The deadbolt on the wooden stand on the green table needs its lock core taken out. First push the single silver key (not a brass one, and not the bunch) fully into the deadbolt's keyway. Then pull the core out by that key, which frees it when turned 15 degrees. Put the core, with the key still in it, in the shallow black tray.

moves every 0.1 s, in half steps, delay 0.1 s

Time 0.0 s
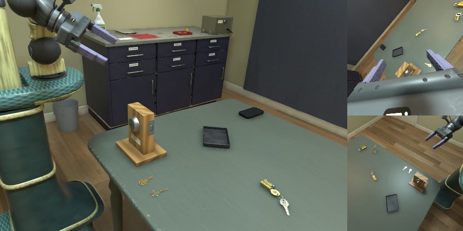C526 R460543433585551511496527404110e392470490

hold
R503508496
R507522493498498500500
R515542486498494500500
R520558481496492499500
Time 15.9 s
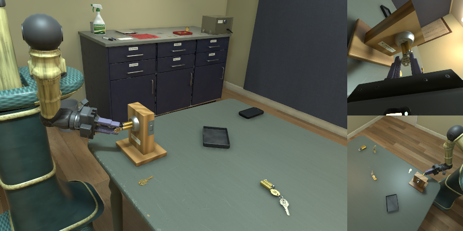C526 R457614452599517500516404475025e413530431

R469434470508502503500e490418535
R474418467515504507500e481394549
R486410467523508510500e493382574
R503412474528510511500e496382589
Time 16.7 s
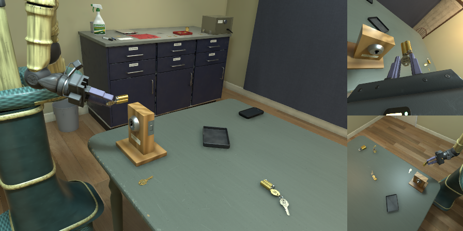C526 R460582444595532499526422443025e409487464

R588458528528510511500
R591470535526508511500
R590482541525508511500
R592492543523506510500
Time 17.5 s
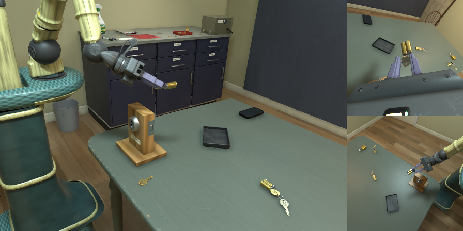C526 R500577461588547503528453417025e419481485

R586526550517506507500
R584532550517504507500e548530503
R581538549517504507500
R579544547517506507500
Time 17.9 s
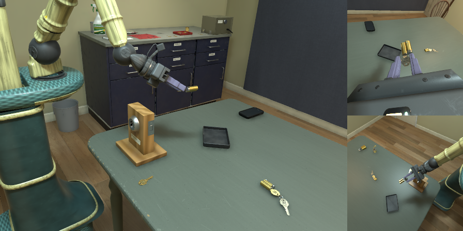C526 R519584472585551507528466410025e430488487

R577552548517506507500
R573558548517504507500
R567564543517504507500
R562568542517504507500
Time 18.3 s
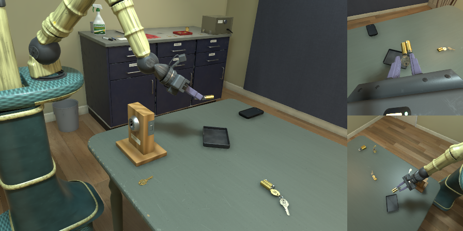C526 R535596482583555511526480406025e444499488

R556576539517506507500
R550582536517506507500
R543588530515504507500e549580487
R536590525515504507500
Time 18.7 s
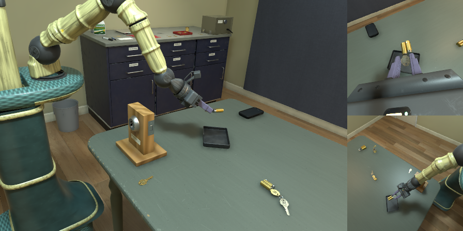C526 R546614490580559515523493403025e455515487

R523582516511504504500
R514568511506502501500
R507550505502500500500
R506534503
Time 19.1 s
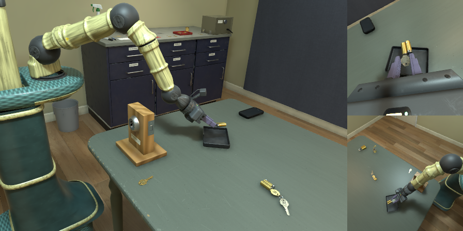C526 R550629493578560517521499402025e461526486

R502518502
R500508502
R500502500
hold
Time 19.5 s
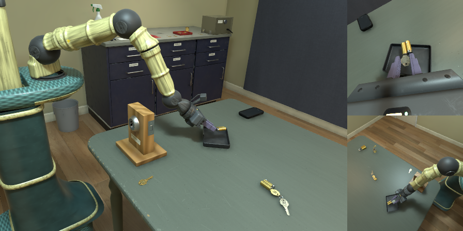C526 R551633494578560517522499402025e463531486

hold
hold
R500508500
R502518502
R501528504
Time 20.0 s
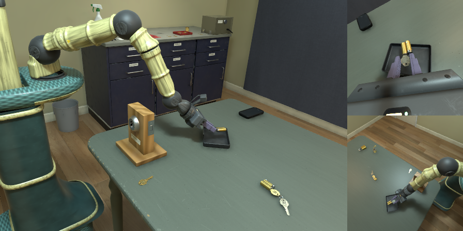C526 R551635494578560517522500402025e464533486

R503534505
R502534502
R502528502
R502516500
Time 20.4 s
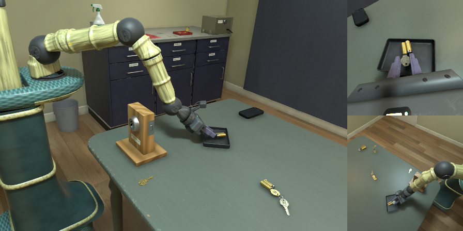C526 R551642494578560517522499402025e466539487

R500508500
R498506500
hold
hold
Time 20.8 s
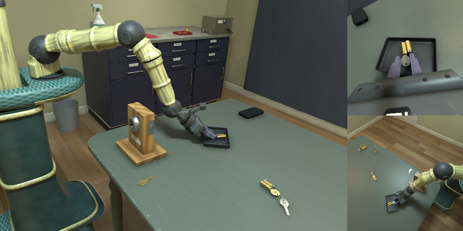C526 R552642494579559517522499402025e466540487

R498506500500500502519
hold
hold
hold
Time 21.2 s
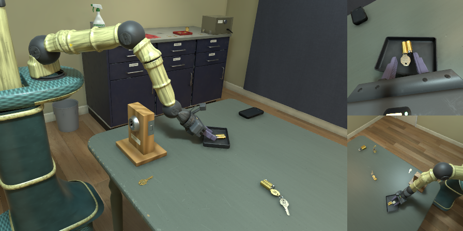C526 R552643494579559517522499402044e466540487

R498498500
R498494500
R494482499
R486468498
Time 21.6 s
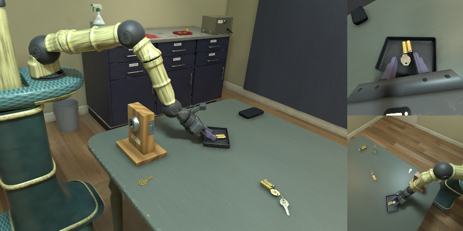C526 R551642494578560517522499402044e466539487

R479452494
R467442492
R459438493e468432486
R455438492e466434486
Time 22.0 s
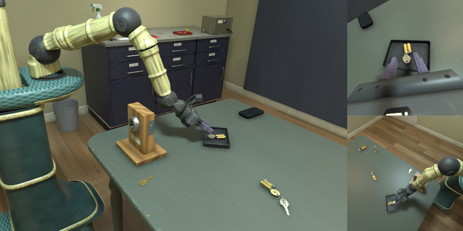C526 R544630493578560517522499402044e461526486

R459446491
R467460492
R479476494
hold
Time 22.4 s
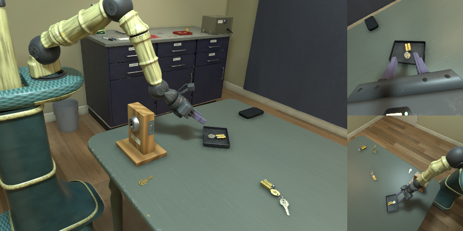C526 R537621491579560517521499402044e455516485

hold
hold
R500498500
hold
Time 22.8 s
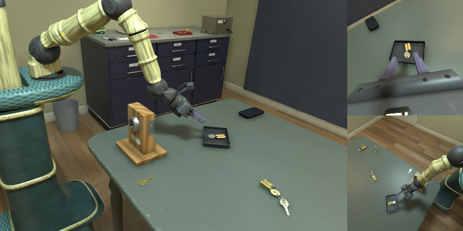C526 R537621491578560517522499402044e455516485

hold
hold
hold
hold
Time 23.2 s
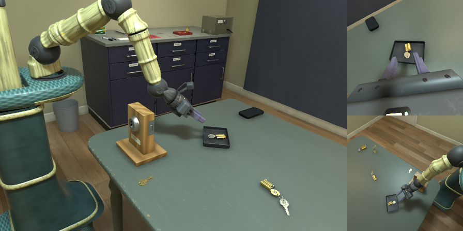C526 R537621491578560517522499402044e455516485

hold
hold
hold
hold
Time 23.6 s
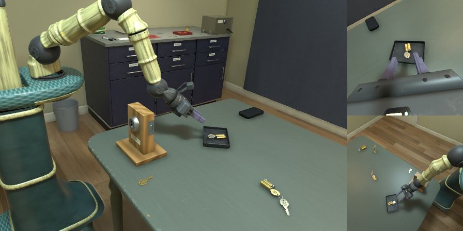C526 R537621491578560517522499402044e455516485

done
